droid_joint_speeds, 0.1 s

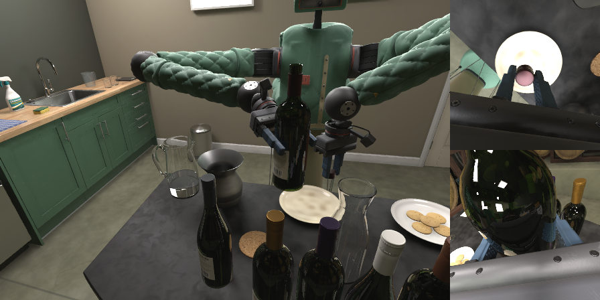R joints 99 49 -100 119 26 -32 -107, 828 -49 321, 74 60 -30, 63 -78 -1, 75. L joints 119 29 -125 117 104 -61 116, 662 57 158, 1 0 -100, 63 -78 1, 29. Torso joints 735. Camera 1361 -50 577, -85 -27 -45, -27 96 -5

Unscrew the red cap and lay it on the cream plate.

[0.00, -0.01, 0.00, 0.00, 0.00, 0.00, 0.00, 0.41, -0.26, -0.18, -0.09, 0.05, -0.30, 0.25, -0.07, 0.82, -0.002]
